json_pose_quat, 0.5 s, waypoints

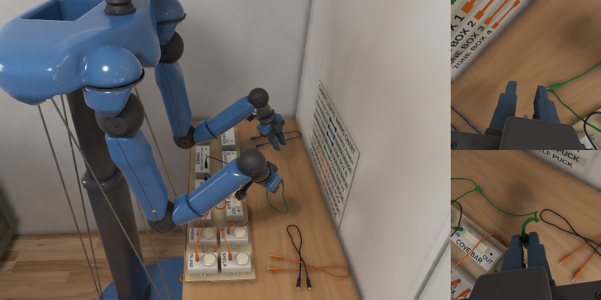R 465 -41 246, 30 50 -81, 82 -57 -5, 10. L 485 268 194, 42 2 -91, -62 -73 -30, 25. Base. Camera 429 -948 1059, -10 80 -60, 99 13 1
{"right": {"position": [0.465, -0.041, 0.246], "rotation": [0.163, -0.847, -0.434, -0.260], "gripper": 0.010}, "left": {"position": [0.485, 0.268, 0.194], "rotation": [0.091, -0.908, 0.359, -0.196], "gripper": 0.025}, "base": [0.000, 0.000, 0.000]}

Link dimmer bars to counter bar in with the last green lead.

{"right": {"position": [0.415, -0.174, 0.208], "rotation": [0.093, -0.905, -0.339, -0.241], "gripper": 0.000}}
